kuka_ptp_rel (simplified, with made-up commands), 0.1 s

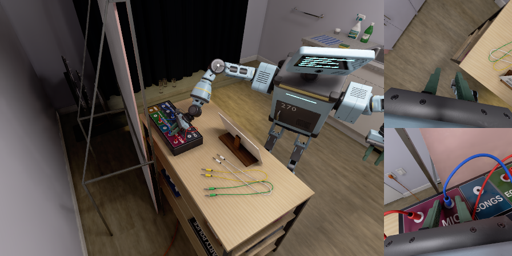R joints -36 124 13 86 -145 32 -67, 585 -627 95, 61 -48 -64, -61 -79 1, 33. L joints 6 121 33 111 114 -79 36, 449 373 355, 26 0 -97, 0 -100 0, 33. Torso joints 444. Base. Camera 1395 109 1086, -61 -43 -66, -58 82 0

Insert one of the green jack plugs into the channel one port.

R: PTP_REL {A1 3.99, A2 0.45, A3 -2.51, A4 2.37, A5 3.13, A6 1.04, A7 -2.19}
